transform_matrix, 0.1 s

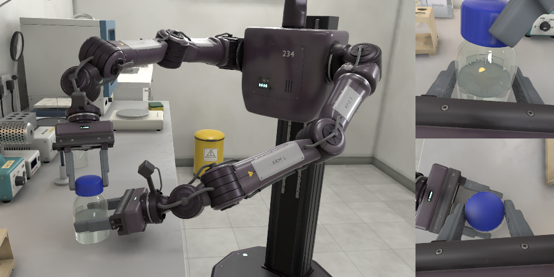R 762 -69 123, 29 46 -84, 85 -53 0, 51. L 766 -73 48, 59 -78 -20, -80 -60 0, 68. Camera 1158 530 436, -76 -58 -30, -62 79 3
right matrix: 0.446 0.846 0.291 0.762 0.708 -0.533 0.463 -0.069 0.547 0.000 -0.837 0.123; gripper: 0.051
left matrix: 0.121 -0.798 0.590 0.766 -0.163 -0.602 -0.782 -0.073 0.979 -0.002 -0.203 0.048; gripper: 0.068

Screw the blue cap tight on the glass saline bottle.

right matrix: 0.586 0.719 0.373 0.761 0.605 -0.695 0.389 -0.069 0.539 -0.002 -0.842 0.120; gripper: 0.042
left matrix: 0.124 -0.798 0.589 0.767 -0.165 -0.602 -0.781 -0.073 0.979 0.000 -0.206 0.047; gripper: 0.058
